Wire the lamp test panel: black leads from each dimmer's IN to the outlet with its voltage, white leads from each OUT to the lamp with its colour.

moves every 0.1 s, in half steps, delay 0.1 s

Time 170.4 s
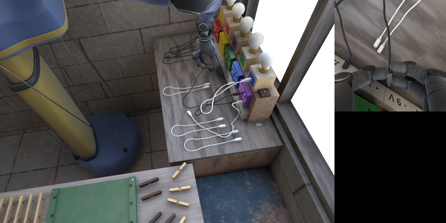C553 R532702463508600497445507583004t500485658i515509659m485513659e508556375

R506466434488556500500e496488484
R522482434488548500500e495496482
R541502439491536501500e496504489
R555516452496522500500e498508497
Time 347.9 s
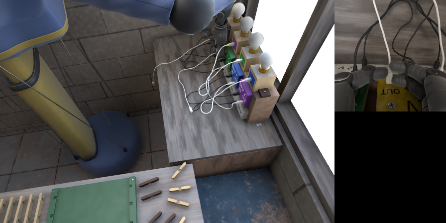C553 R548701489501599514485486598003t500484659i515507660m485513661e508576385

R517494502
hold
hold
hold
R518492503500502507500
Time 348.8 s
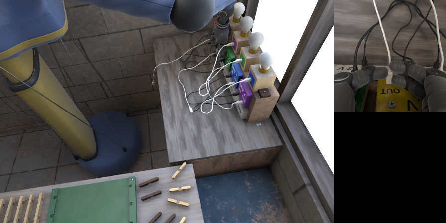C553 R548701489498599514485486598003t500484659i515507660m485513661e508576385

R517496502503504485500
R517496502501502495500
R518494503500502507500
hold
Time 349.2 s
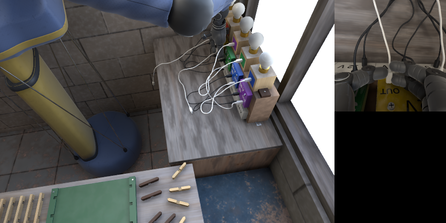C553 R548701489503599514485486598003t500484659i515507659m485513661e508576384

R518494503
R518494503500500500500
hold
hold
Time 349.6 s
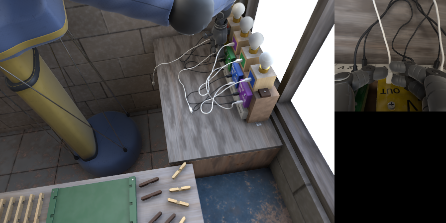C553 R548701489501599514486486598003t500484659i515507659m485513661e508576385

R498498501500500500500
hold
hold
hold
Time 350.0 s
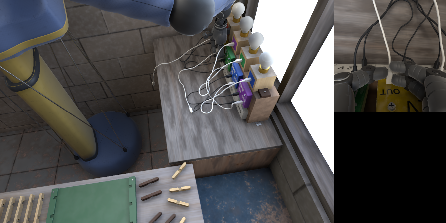C553 R548702489501599514485486598003t500484659i515507659m485513661e508576384

hold
R496496500
hold
R496496500
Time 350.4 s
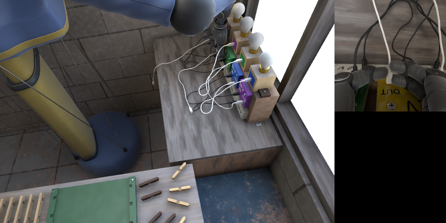C553 R548702489501599514485486598003t500484659i515507659m485513661e508576384

hold
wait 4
Rt500519487
Rt500516490i500489494m500487493
Rt500506495i500500497m500496496
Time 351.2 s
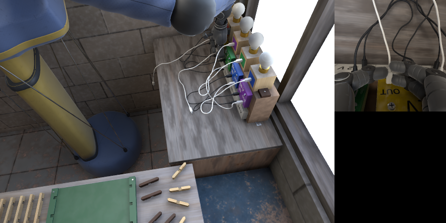C553 R548701489501599514485486598003t500484659i515507660m485513661e508576384

Rt500498499i500509500m500504499
Rt500496499i500511500m500505499
Rt500495500i500511502m500504500
Ri500505501m500503500
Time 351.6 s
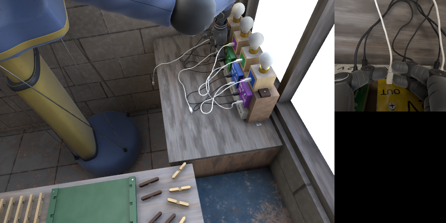C553 R548701489501599514485486598012t500482658i515515659m485517660e508576384

Rt500499500m500501500
R499498503
R504496502t500501500i500499500
R508494502
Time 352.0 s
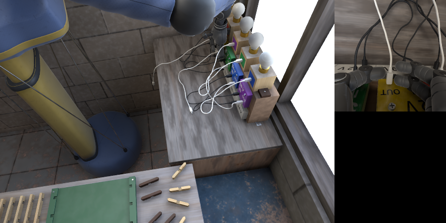C553 R548701489501599514486486598017t500480658i515519660m485519660e508576384

R503490501
R492488498m500499500
R482482497
R470476496500502500500
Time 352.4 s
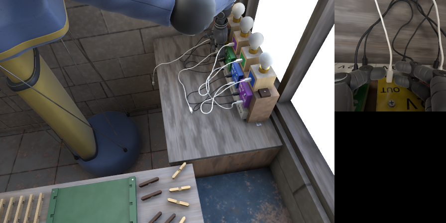C553 R548700489501599514485486598015t500480658i515518660m485518660e508576384

R446466494500504500500
R421462490500506500500
R400462483498514501500e488490456
R389468476497522502500e487494457
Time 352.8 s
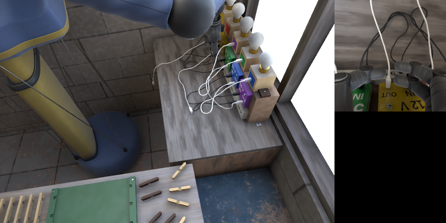C553 R538695487502599514488486598015t500480658i515518660m485518660e506574377

R387474468497530502500e484500456
R389478460497540502500e481504455
R398484450495546503500e480506454
R407488438496548505500e478502453
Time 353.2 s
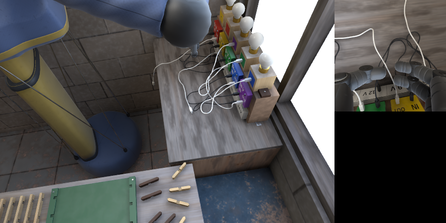C553 R515689480505599512510488599015t500480658i515518660m485518660e503573367

R419496427496552505500e473500442
R432502417494554506500
R444508407494554506500
R455512401496554505500
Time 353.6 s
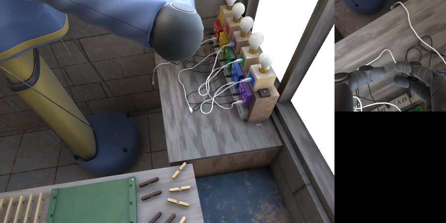C553 R496688463505600506550492586015t500480658i515518660m485518660e495574352

R465516398497554506500
R472518396497554506500
R481524395497550506500e441484414
R488530394496548505500
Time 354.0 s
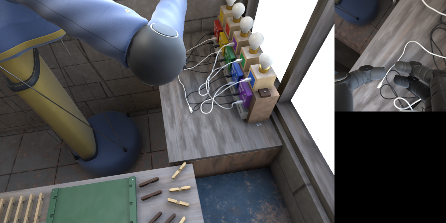C553 R490691443503600503577496563015t500480658i515518660m485518660e486573339

R499538397498544504500
R511546399499538503500
R522552406499528503500
R528554417499520503500
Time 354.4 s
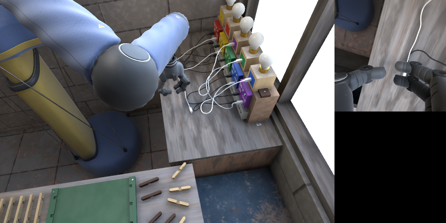C553 R489700421500600501594499535015t500480658i515518660m485518660e473571323

R526546437500512500500e472492472
R518530460e482492480
R510512481
R500502493
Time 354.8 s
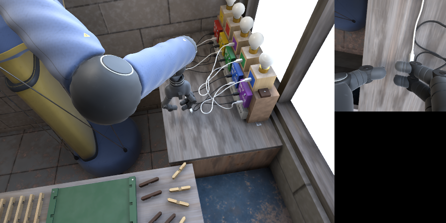C553 R495710407499600501597501525015t500480658i515518660m485518660e467570317

hold
hold
R497508511497498499500t500498500i500503500m500503500
R499522522495498499500
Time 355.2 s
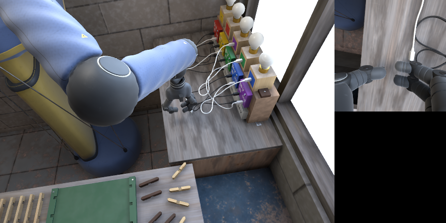C553 R495711405500600500597500525015t500480658i515518660m485518660e467571317

R502538531492496498500t500498500
R505546536492494498500i500501500
R519538537494494497500
R534522531
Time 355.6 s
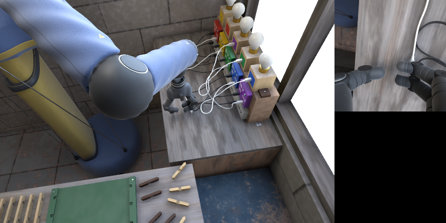C553 R497720412501600495596501529020t500478658i515521660m485521660e475579327

R546510524497500499500
R548506519e524506530
R534506511
R515506505
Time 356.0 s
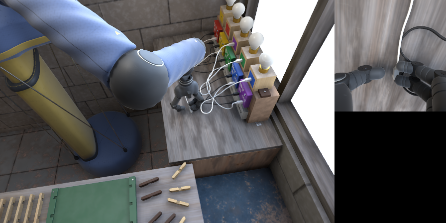C553 R506723416501600494596501529020t500478658i515521660m485521660e479581332

R496502500499504498500
R483498498501508497500
R474498499502512499500
R471498498500514500500
